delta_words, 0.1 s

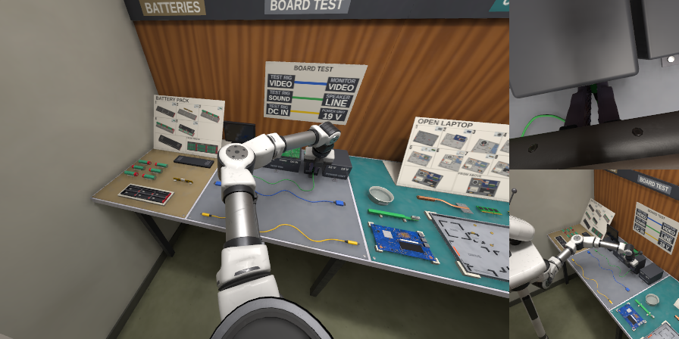R 270 500 598, 6 96 28, 97 0 -23, 9. Base. Camera 557, 0 65 76, 100 0 0

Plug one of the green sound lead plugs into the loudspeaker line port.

R away 1 tipaway 1 tipright 1 close 9 B500500500
